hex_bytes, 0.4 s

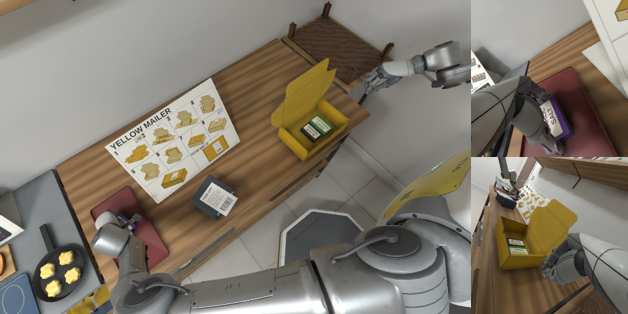R 490 765 640, -30 95 4, -95 -31 10, 0, tips 18 47 134, 25 59 136, 7 55 135, -12 55 131. L -459 894 160, 0 100 0, 79 0 -61, 84, tips 10 4 134, 25 -99 138, 6 -93 136, -11 -94 131. Base. Camera 916, -4 90 43, 100 5 0

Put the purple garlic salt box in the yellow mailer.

7FF803801800800800FFF8008008008008008008008008008008008008749214DA7F980380E56A8008008008008008008017ED8038007F1800800800800
